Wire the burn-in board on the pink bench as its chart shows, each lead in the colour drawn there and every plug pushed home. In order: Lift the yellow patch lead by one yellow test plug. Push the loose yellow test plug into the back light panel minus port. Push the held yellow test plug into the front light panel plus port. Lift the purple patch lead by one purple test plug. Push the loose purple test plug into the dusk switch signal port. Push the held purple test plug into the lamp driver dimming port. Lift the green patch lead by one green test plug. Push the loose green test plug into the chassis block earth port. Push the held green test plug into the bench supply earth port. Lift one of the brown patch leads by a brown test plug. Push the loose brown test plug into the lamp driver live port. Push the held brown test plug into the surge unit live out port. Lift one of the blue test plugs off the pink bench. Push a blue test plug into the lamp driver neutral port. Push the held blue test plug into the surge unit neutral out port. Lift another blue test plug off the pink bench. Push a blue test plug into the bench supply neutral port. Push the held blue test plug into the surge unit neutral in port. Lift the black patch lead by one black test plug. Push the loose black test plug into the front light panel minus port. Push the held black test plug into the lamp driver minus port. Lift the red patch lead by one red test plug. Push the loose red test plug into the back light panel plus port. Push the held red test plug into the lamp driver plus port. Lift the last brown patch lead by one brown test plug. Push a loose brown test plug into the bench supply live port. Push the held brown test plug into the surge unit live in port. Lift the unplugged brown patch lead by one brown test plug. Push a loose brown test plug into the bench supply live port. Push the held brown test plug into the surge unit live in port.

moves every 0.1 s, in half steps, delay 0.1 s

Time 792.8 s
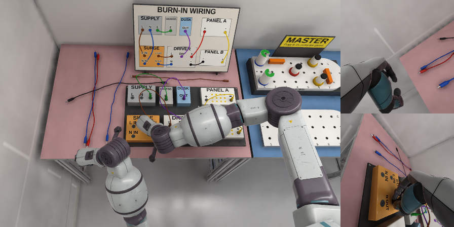C565 R502786363527588538419499559000t519547652i533568653m508567653e615697347 L441774316500600500600500500010t524463634i526420635m509445593e498791231

R501500503t502493501i501509502m501507501
R502496501t501497501i501510503m500503501
R503494499i501508502m500499500
R503490499t500501500i500501500m500499500
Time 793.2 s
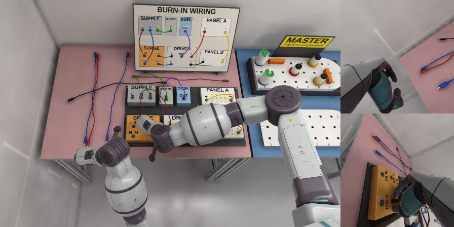C565 R502786363528588538419500559017t522539653i534576655m509577655e615696347 L441774317500600500600500500010t524463634i526420635m509445593e498791232

R503490499i500498499
Ri500497500
R501500498i500498500
Rt500502500i500498500m500498500
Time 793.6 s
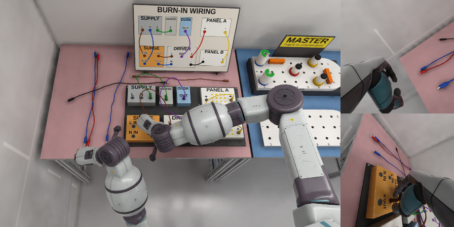C565 R503783363528588538419500559016t522540653i534577655m509576655e616694347 L441774317500600500600500500010t524463634i526420635m509445593e498791232

Rt500505500i500495500m500495500
Rt500505500i500494500m500495500
Rt500505500i500493500m500495500
Rt499505500i500499499m500495500
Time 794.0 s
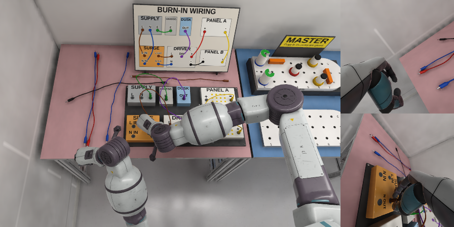C565 R503783363528588538419500559008t522544653i534573655m509572655e616694347 L441774317500600500600500500010t524463634i526420635m509445593e498791232

Rt499505500m500495500
Rt500505498i499494498m500498498
Rt502512496i498490498m499495497
Rt502517493i497487496m499493495
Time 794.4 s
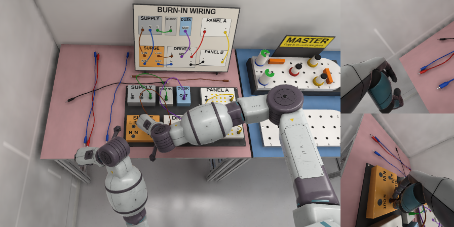C565 R503783363528588538419500559002t521547654i534571655m509568655e616694347 L441774317500600500600500500010t524463634i526420635m509445593e498791232

Rm499493497
Rt502520492i497487495m500493497
Rt502522492i497485495
Rt503524490i497484494m500493497
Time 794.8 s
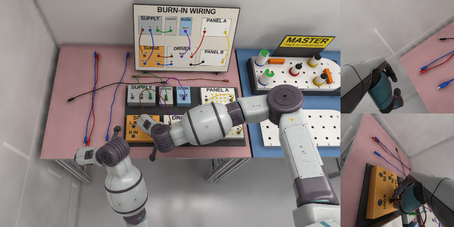C565 R503783363528588538419500559000t521549653i534570655m508564652e616694347 L441774317500600500600500500010t524463634i526420635m509445593e498791231

Rm499494497
Rm499495498
R500506500
R500510500
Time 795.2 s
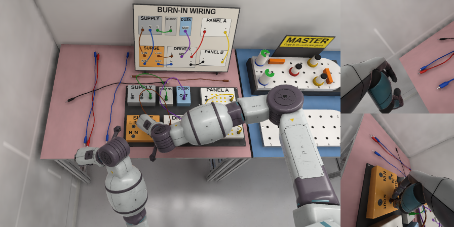C565 R503783363528588538419500559000t522550652i535570655m508561651e616694347 L441774317500600500600500500010t524463634i526420635m509445593e498791231

R502518501
R502524501
R502530501
hold
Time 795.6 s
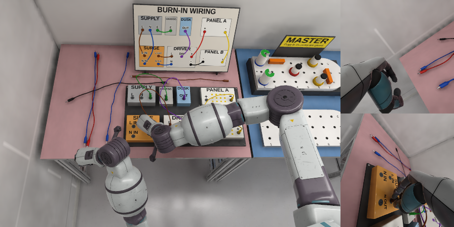C565 R503784363527588538419499559000t521551652i535569655m508560650e616695347 L441774316500600500600500500010t524463634i526420635m509445593e498791231

hold
R503526503
hold
R505526504
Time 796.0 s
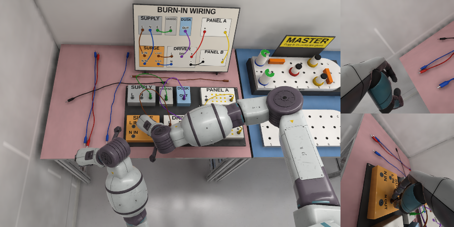C565 R503784363527588539419499559000t521550652i535569655m508559650e616696347 L441774316500600500600500500010t524463634i526420635m509445593e498791231

Re499504502
R506526507
hold
hold
hold
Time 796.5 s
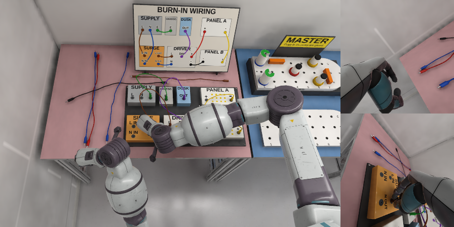C565 R503784363527588539419499559000t521550652i535569655m508559650e616695347 L441774316500600500600500500010t524463634i526420635m509445593e498791231

hold
R504520506t503520492i496487495m501500500
R502516505t502506497i498497498m501508503
R503514503t501491501i500506499m501511503
R501508503t500485501i499507499m501519504
R497504501t500484502i499510500m501521506
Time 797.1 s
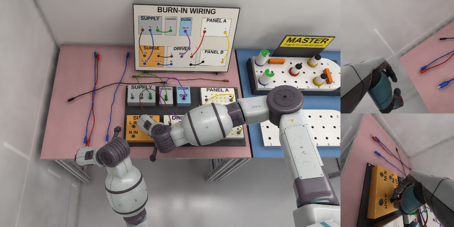C565 R503784363527588538419499559000t521549652i535571654m508560649e616695347 L441774316500600500600500500010t524463634i526420635m509445593e498791232

R496498500t500492501i499508500m501521506
R496494499i499504500
R499492497i500500501m500501500
Rt500501500m500497500
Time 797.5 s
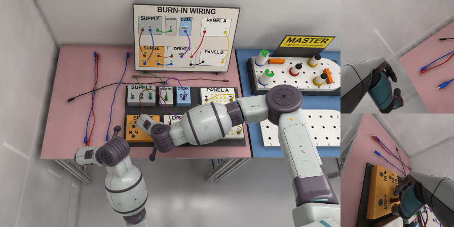C565 R503784363528588538419500559027t521535653i534582654m509583655e615695347 L441774317500600500600500500010t524463634i526420635m509445593e498791232

hold
hold
hold
hold
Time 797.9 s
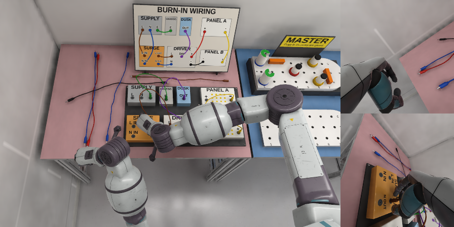C565 R503783363528588538419500559025t521536653i534581655m509581655e615694347 L441774317500600500600500500010t524463634i526420635m509445593e498791232

R500502500
hold
R500504500
hold
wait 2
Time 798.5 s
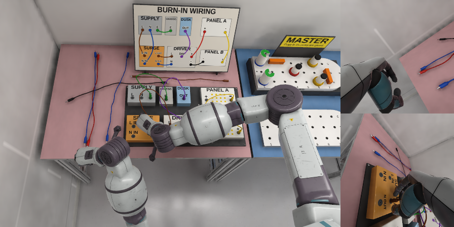C565 R503784363528588538419500559024t521536653i534581655m509581655e615695347 L441774317500600500600500500010t524463634i526420635m509445593e498791232

R496486492
R490466486e490478503
R483436477500502500500e483462505
R481416472501504498500e479452505
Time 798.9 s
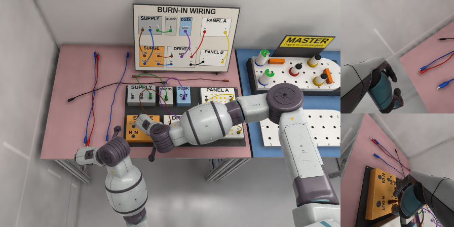C565 R501779361528588538419500559024t521536653i534581655m509581655e615693348 L441774317500600500600500500010t524463634i526420635m509445593e498791232

R488396468501506498500e483444505
R505386474501508498500t500499500e499436504 L501502503
R543392488501510498500t500495500i500504500m500504500e531436503 L506502517
R574406502501510498500e562440500 L512506536
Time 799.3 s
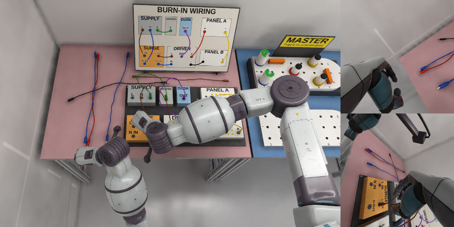C565 R500757356530588538422499563025t521535653i534581655m509581655e613682349 L441774317500600500600500500010t524463634i526420635m509445593e498791232

R586422509501510498500t500497500 L519510563
R577434511501508498500 L525514582
R557456508500506496500 L526534584
R536470507 L522556574
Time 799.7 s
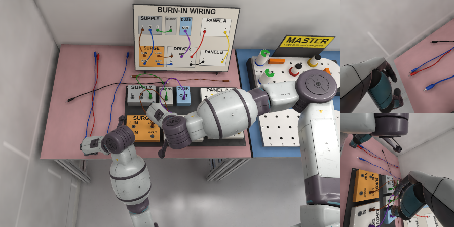C565 R516742357532587537426499567033t521531653i534584655m509585655e626672348 L445776330500600499600500500010t524463634i526420635m509445593e500789240

R516486502501502498500 L512570547e506502496
R506494500 L506572524e477508470
L500564504e473510462
L500546500
